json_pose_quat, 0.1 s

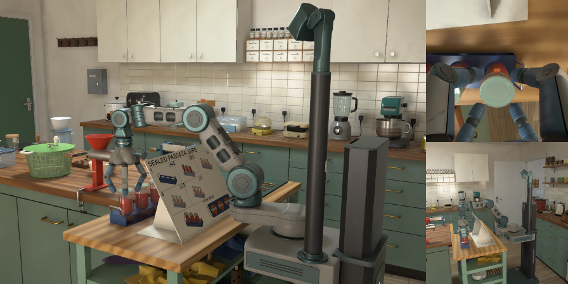R 664 150 131, 0 0 -100, 74 67 0, 65, tips 0 -42 158, 42 0 158, 0 42 157, -42 0 157. Base. Camera -425 1340 578, 51 -85 -17, -86 -51 1
{"arm": {"position": [0.664, 0.150, 0.131], "rotation": [0.000, 0.407, 0.913, 0.001], "gripper": 0.065, "thumb": [0.000, -0.042, 0.158], "index": [0.042, 0.000, 0.158], "middle": [0.000, 0.042, 0.157], "ring": [-0.042, 0.000, 0.157]}, "base": [0.000, 0.000, 0.000]}

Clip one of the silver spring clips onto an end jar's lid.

{"arm": {"position": [0.664, 0.151, 0.139], "index": [0.043, 0.000, 0.158], "middle": [0.000, 0.043, 0.157], "ring": [-0.043, 0.000, 0.157]}}
